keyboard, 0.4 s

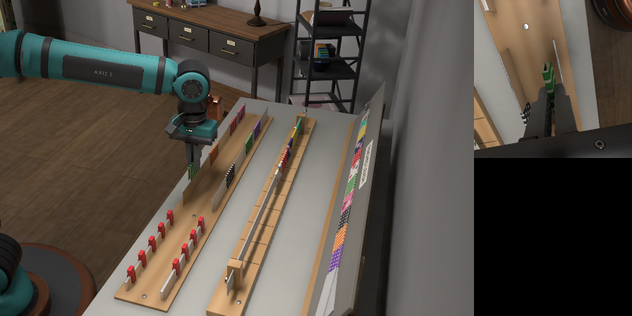R -92 693 1082, 0 100 0, -96 0 29, 6. Camera 799, 1 53 85, 100 -2 0

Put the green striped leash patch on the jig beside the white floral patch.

> d94 r6 s12 x6
